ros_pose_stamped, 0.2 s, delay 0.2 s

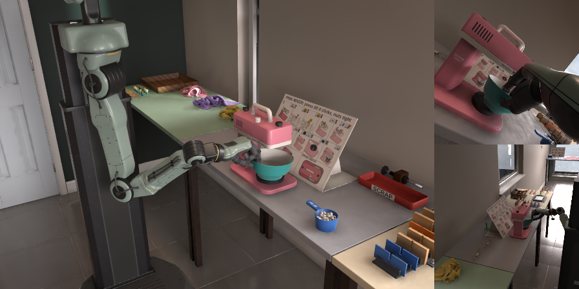R 319 444 919, 2 63 -78, 2 78 63, 0, tips 19 46 148, 30 65 150, 4 62 150, -14 51 67. Base. Camera 1423 -300 1549, -81 44 -39, 49 87 -3
pose: {position: {x: 0.3193, y: 0.4443, z: 0.9185}, orientation: {x: 0.014, y: 0.943, z: 0.331, w: 0.006}}
gripper: {position: 0.0000}
thumb: {thumb_x: 0.0189, thumb_y: 0.0456, thumb_z: 0.1483}
index: {index_x: 0.0303, index_y: 0.0648, index_z: 0.1499}
middle: {middle_x: 0.0036, middle_y: 0.0620, middle_z: 0.1498}
ring: {ring_x: -0.0137, ring_y: 0.0515, ring_z: 0.0672}
base: {forward: 0.0000, left: 0.0000, turn_left: 0.000}

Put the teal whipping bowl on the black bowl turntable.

pose: {position: {x: 0.3014, y: 0.4575, z: 0.9075}, orientation: {x: 0.003, y: 0.943, z: 0.333, w: 0.002}}
gripper: {position: 0.0006}
thumb: {thumb_x: 0.0215, thumb_y: 0.0709, thumb_z: 0.1382}
index: {index_x: 0.0280, index_y: 0.0525, index_z: 0.1446}
middle: {middle_x: 0.0063, middle_y: 0.0484, middle_z: 0.1420}
ring: {ring_x: -0.0136, ring_y: 0.0513, ring_z: 0.0672}
